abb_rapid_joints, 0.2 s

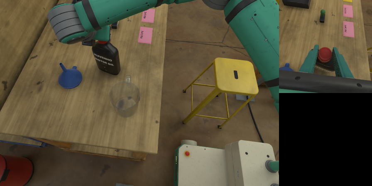R joints 61 107 -101 91 71 -99 -62, 651 -391 1088, -1 -66 -76, -100 2 0, 39. Camera 457 83 1577, 3 -44 -90, -99 -12 3
MoveAbsJ [61.2,106.6,-101.3,91.1,70.8,-98.8,-61.6], vmax, fine, tool0;
g_MoveTo 38.7;

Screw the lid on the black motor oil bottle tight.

MoveAbsJ [59.2,105.9,-101.7,87.8,71.9,-101.6,-58.4], vmax, fine, tool0;
g_MoveTo 55.7;
